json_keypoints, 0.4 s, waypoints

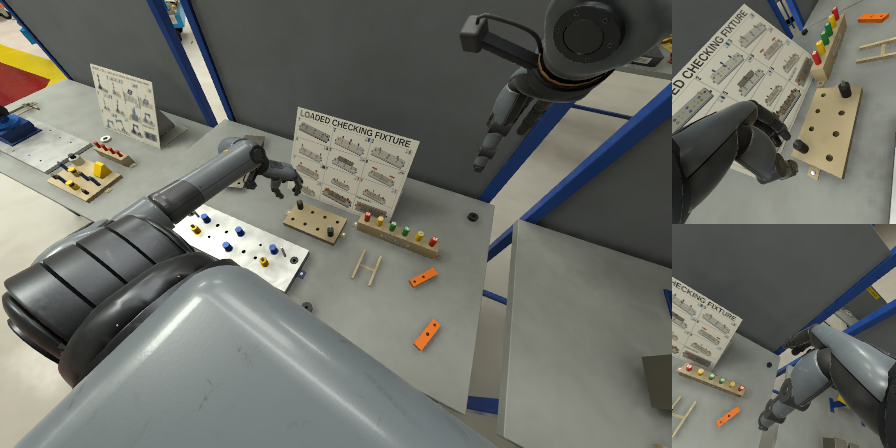R 505 12 487, 0 0 -100, 100 0 0, 96, tips 17 -13 122, 29 106 123, 6 107 125, -18 107 121. L 462 466 114, -1 0 -100, -85 53 1, 32, tips 16 -22 124, 26 -71 125, 6 -71 124, -13 -40 67. Base. Camera 109 39 729, 46 31 -83, 56 -83 0
{"right": {"points": [505.3, 12.4, 606.8, 447.4, 12.2, 486.8, 563.4, 12.2, 486.8], "thumb": [16.8, -12.7, 121.9], "index": [29.1, 105.9, 123.5], "middle": [5.6, 107.0, 124.6], "ring": [-18.0, 106.8, 121.1]}, "left": {"points": [462.7, 465.4, 233.5, 439.4, 479.7, 113.8, 483.8, 452.2, 113.3], "thumb": [16.3, -22.2, 123.8], "index": [25.7, -71.0, 124.9], "middle": [5.6, -70.8, 124.4], "ring": [-13.1, -39.9, 66.8]}, "base": [0.0, 0.0, 0.000]}

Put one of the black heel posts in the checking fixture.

{"right": {"points": [505.0, 12.2, 606.9, 447.0, 12.1, 486.9, 563.0, 12.2, 486.9]}, "left": {"points": [485.5, 447.3, 213.4, 463.0, 461.1, 93.5, 507.3, 434.1, 93.2], "thumb": [16.4, -22.1, 123.8], "index": [26.2, -71.5, 124.9], "middle": [5.6, -71.0, 124.4], "ring": [-13.3, -39.9, 66.2]}}
